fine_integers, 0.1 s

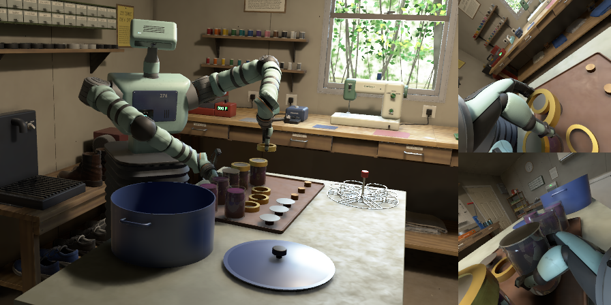R 476 189 44, 64 69 -34, 73 -68 0, 56, tips 13 3 105, 20 71 105, 5 73 105. L 440 341 182, 0 0 -100, 89 -46 0, 66, tips 13 0 106, 20 -80 107, 5 -78 105. Base. Camera 2020 -573 571, -88 42 -23, 42 91 5
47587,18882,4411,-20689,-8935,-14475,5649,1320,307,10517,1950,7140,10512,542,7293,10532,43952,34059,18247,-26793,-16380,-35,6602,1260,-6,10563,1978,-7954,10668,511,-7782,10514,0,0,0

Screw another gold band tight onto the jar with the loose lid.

47570,18874,4399,-20702,-8938,-14479,4128,1375,2591,10483,1862,5893,10434,486,5783,10232,44716,29677,16866,-23808,-20471,-7,5092,1251,-2516,10569,1904,-7080,10775,516,-6133,10245,0,-1,0
